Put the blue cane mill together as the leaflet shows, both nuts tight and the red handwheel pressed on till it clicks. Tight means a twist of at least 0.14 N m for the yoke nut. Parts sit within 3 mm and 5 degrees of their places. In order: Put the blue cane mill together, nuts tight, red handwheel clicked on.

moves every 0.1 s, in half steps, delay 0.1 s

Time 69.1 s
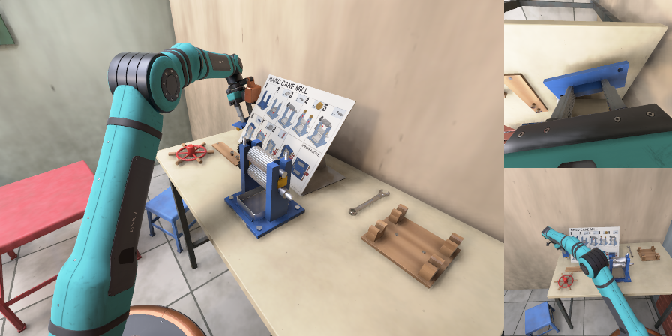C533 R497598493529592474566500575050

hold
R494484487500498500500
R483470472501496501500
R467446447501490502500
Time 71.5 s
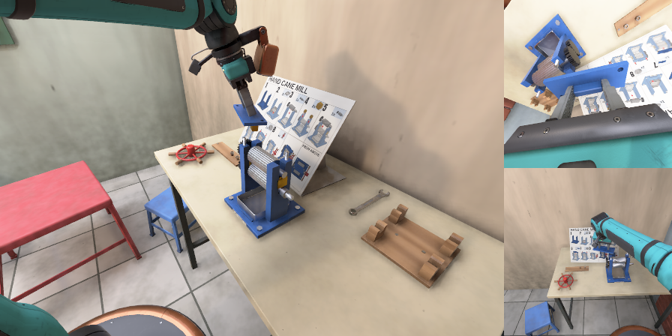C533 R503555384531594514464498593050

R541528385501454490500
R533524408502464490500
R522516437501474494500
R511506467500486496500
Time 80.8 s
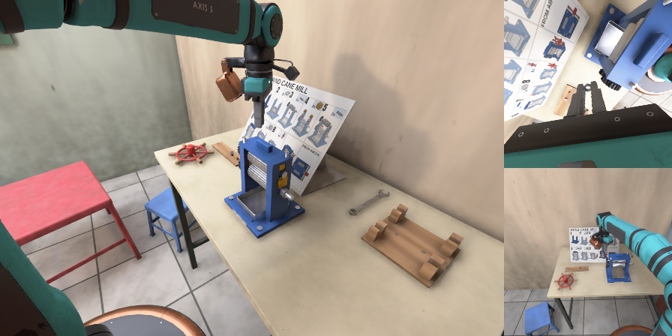C533 R509562390500600501488501401012

R551478369498430500500
R548500371498450500500
R543514376498466498500
R534520401496480497500
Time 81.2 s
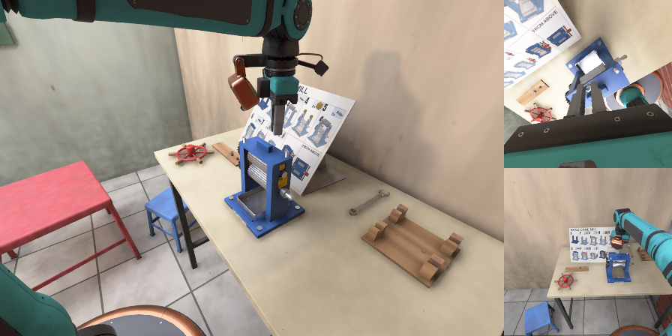C533 R519561365499600501525501403012

R522514429497488497500
R510508463
hold
hold
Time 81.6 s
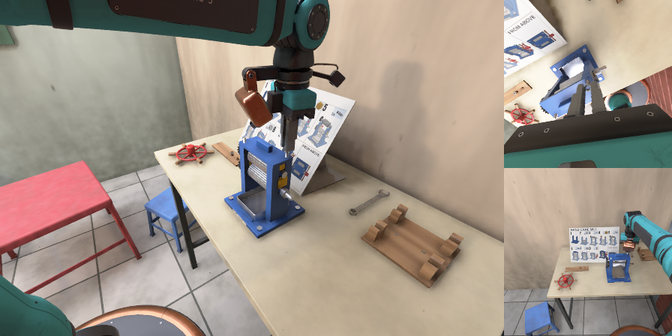C533 R521563358500600500529500404012

hold
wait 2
R498502499
R498504499
R498506499
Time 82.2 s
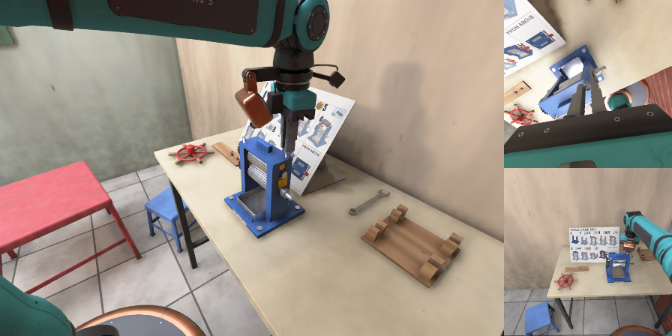C533 R521564358500600499529499404012

R498506499
R498506499
R498508499
R498508499
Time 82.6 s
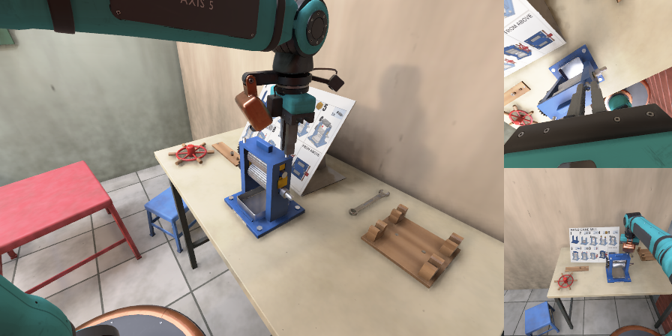C533 R521566358500600499529499404012

R498510499
R498508499
hold
R499502498
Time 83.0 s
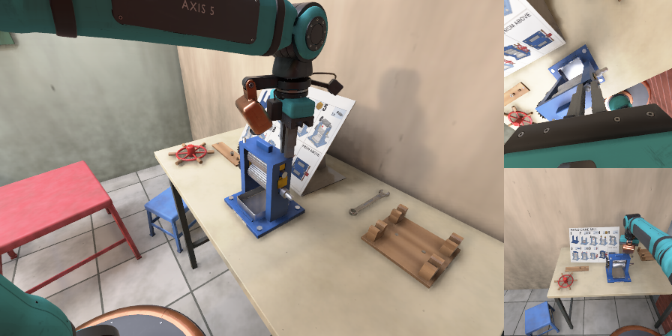C533 R521567358500600500529500404012

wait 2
R499502498500524500500
R499502498500554500500
R499502498500590500500
R498502498500612500500
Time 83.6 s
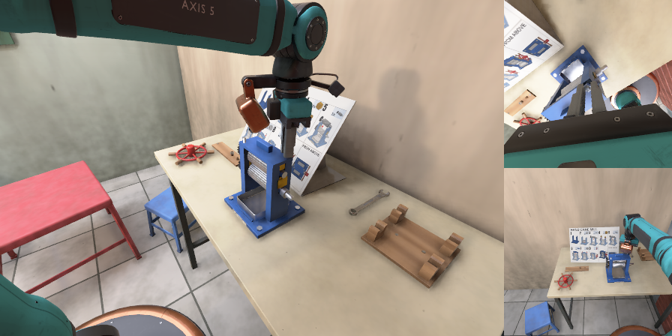C533 R521567358500600500501500400012

R500502498500626500500
R500502498500630500500
R499500498500632500500
R499500498502632499500
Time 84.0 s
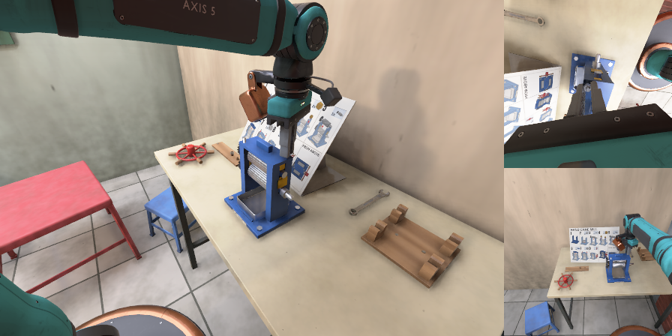C533 R521567359500600499430499429012

R499500499501632499500
R499500497501632498500
R499500497500632500500
R500500498500632500500
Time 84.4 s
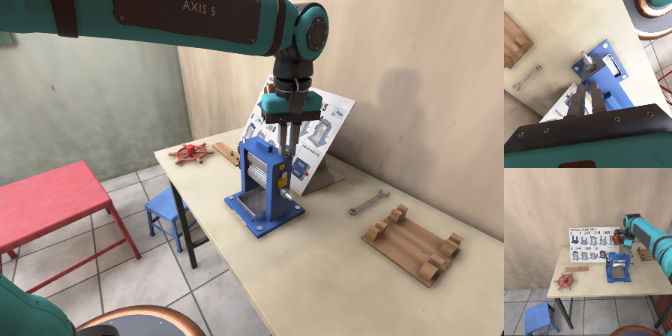C533 R521567359500600500400500504012

R500500498500632500500
R500500498500632500500
R499500498499632498500
R499500498499632498500
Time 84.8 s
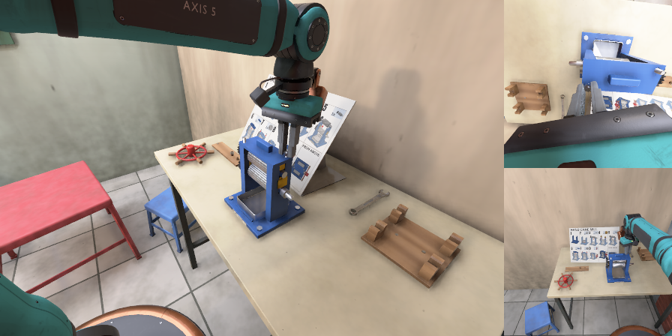C533 R521567359500600500435499576012

R500500497500632500500
R499500497500630500500
R499500498500630500500
R498500498498630500500
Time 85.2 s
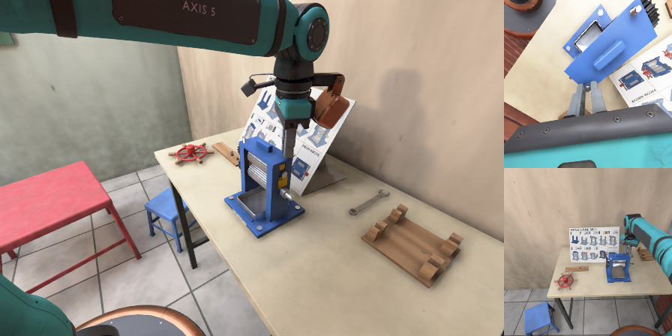C533 R521567358500600501522499597012

R500500498498632500500
R499500498498632501500
R499500498500630500500
R499500499499630499500
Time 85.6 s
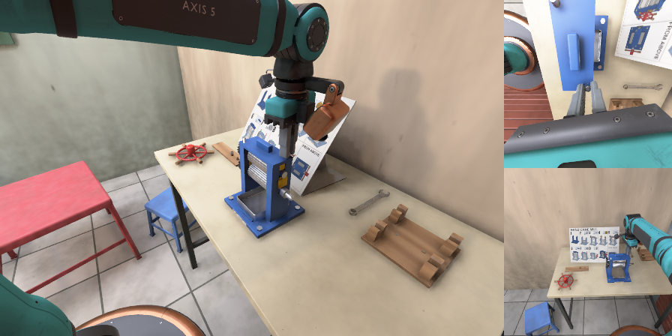C533 R521567358500600500587500550012

R500500497500630500500
R499500497500628500500
R498500498500610500500
R498498498500586500500
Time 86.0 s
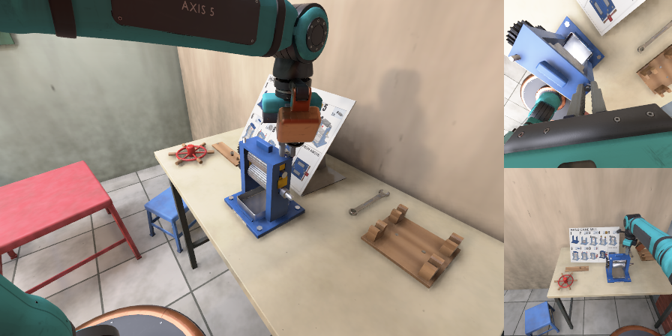C533 R521567358500600500599500483012

R500498498500552500500
R499498498500524500511
hold
hold
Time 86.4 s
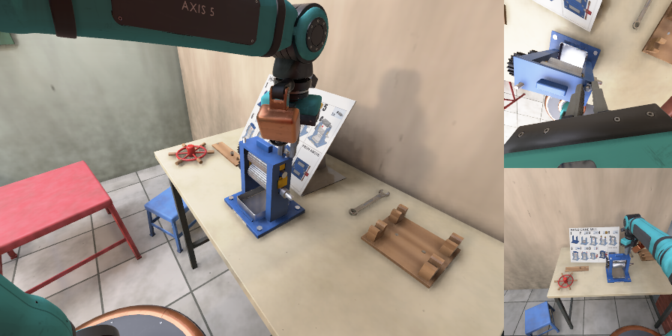C533 R521567358500600500592500461023

hold
R497498499500494500500
R497498499500472500500
R498498501500446500500
R498496501500412500500
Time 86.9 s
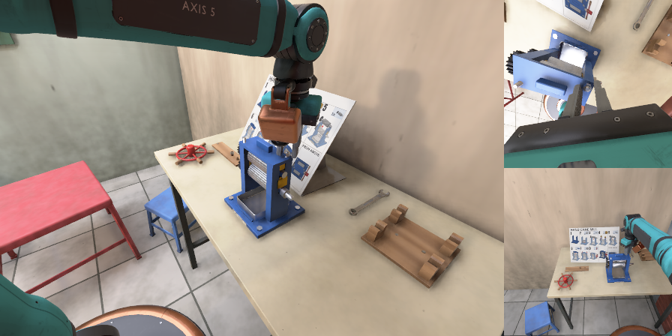C533 R521567358500600500595500470023

R498498500500388500500
R498498498500374500500
R498498498500370500500
R499498498501368498500
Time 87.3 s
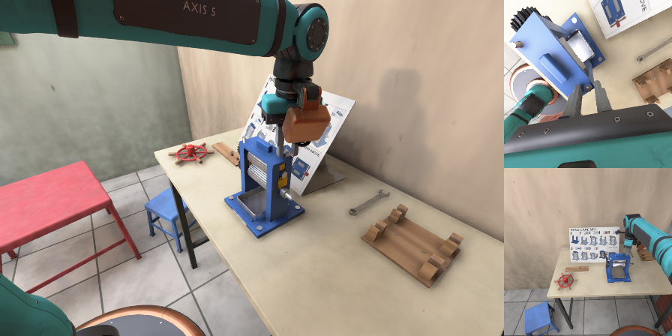C533 R521567358500600500588500547023

R498498499501368498500
R498498499501370498500
R499496498500370500500
R499498498500370500500
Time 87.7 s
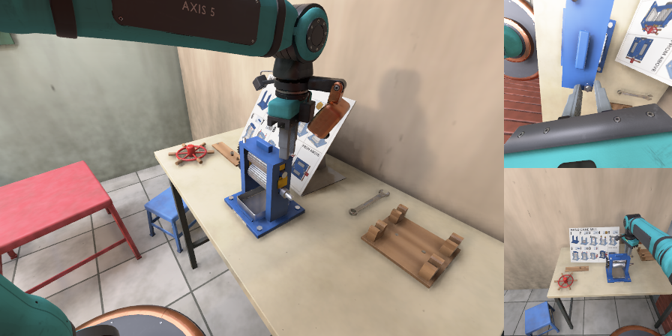C533 R521567358500600500535500594023

R498498499500368500500
R498498500500370500500
R498498500500370500500
R498498499500370500500
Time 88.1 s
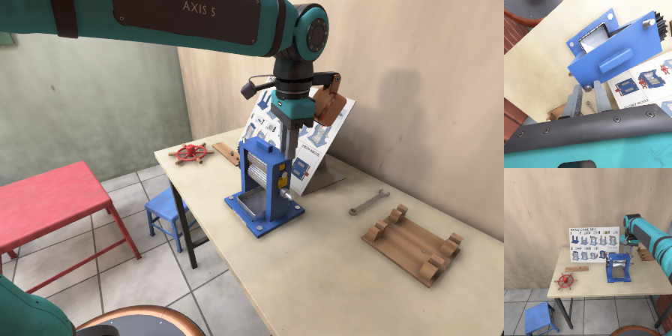C533 R521567358500600500455500589023

R498498499502368501500
R499496499501368501500
R499498498500370500500
R497498499500370500500
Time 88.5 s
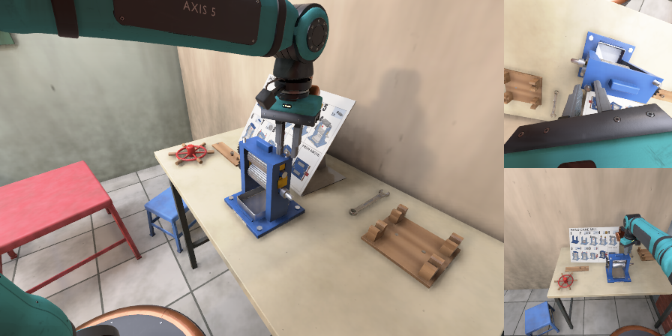C533 R521567358500600500401500517023

R498498498500370500500
R498498498500368500500
R499498498500370500500
R498498499500370500500
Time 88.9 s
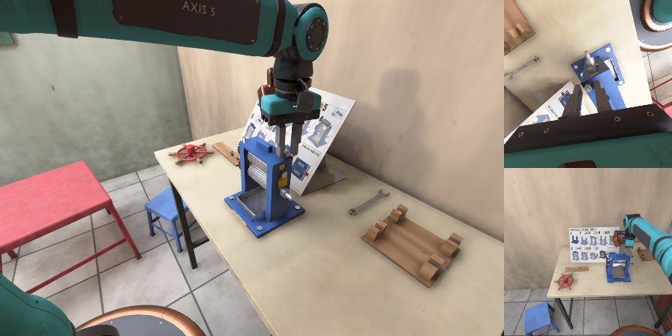C533 R521567358500600500420500439023

R498498499500370500500
R499498498500370500500
R499498498500386500500
R500496500500408500500
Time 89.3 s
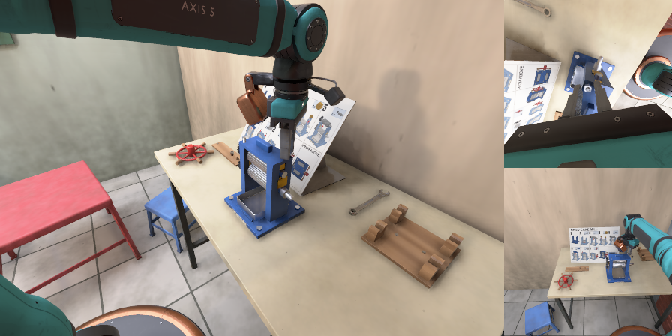C533 R521567358500600500479500402023

R498496500500444500500
R498498500498474500500
hold
hold
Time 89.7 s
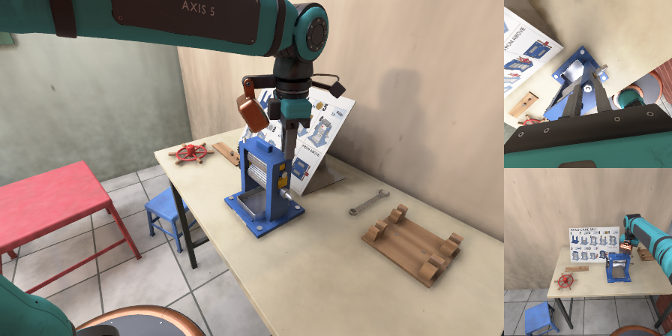C533 R521567358500600500513500401023

hold
R498498498500500500477
hold
hold
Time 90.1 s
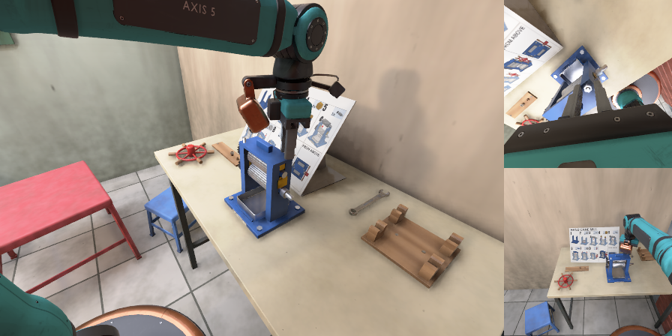C533 R521567358500600499513499401013

hold
R498498498500504500500
R498498498500524500500
R498498498500552500500
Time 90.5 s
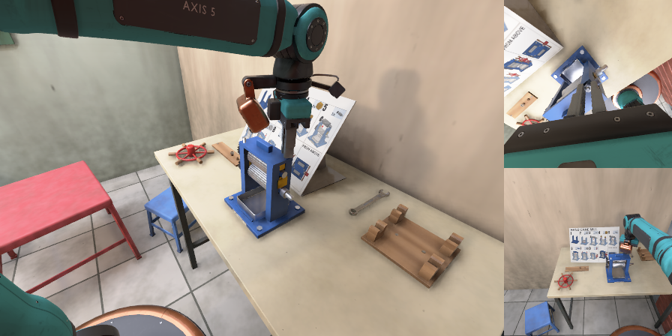C533 R521567358500600500505500400012

R498498498500586500500
R498498498500610500500
R498498498500626500500
R497498499502630499500
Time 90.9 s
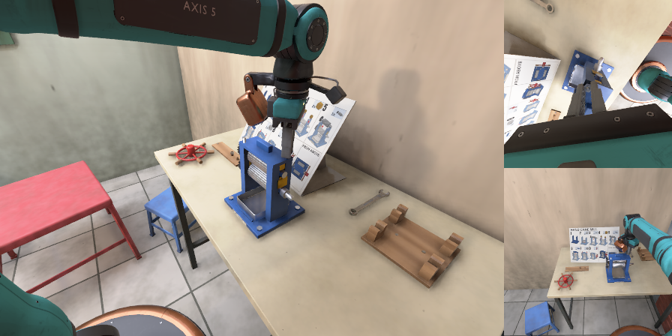C533 R521567358500600499449499414012

R499498498502630499500
R499498499501630499500
R498498499500632500500
R498498499500632500500
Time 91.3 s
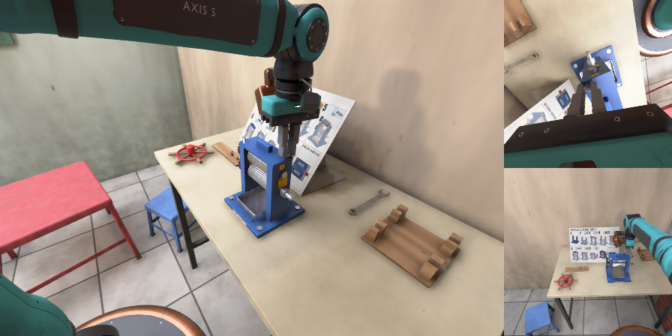C533 R521567358500600500401500490012

R498498500500632500500
R500498498500630500500
R500498498500630498500
R499498498499630498500
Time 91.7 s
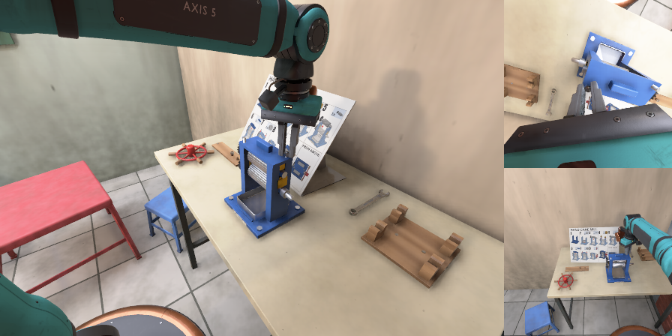C533 R521567358499600500425499566012

R499498498499632498500
R499498499500632500500
R498498499500630500500
R501498498500630500500
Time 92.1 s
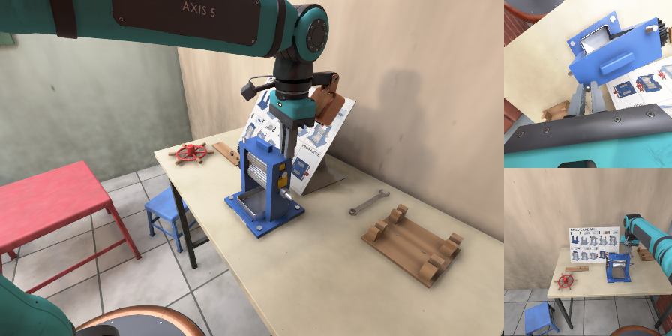C533 R521567358500600501497499600012

R500498498498630500500
R500498498498632498500
R499498498499632498500
R499498498500630500500
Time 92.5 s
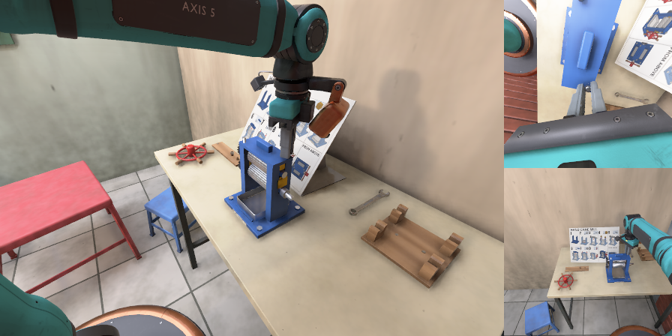C533 R521567358500600500564500577012

R500498497500630500500
R500498497500630500500
R499498497500630500500
R499498498500616500500
